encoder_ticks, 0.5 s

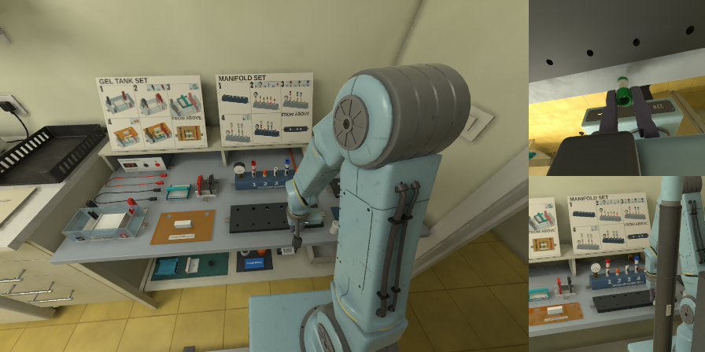R joints -12 16 -2 144 -4 24 1, 354 52 54, 0 0 -100, 1 -100 0, 19. Torso joints 445. Base. Head -4 44. Camera 23 179 636, 71 -5 -70, -7 -100 0
1915,2228,2025,3682,2004,2318,2061,19,445,0,0,2048,2000,2550

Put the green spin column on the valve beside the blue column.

1917,2248,2022,3475,1938,2536,2007,0,445,0,0,2048,2000,2550
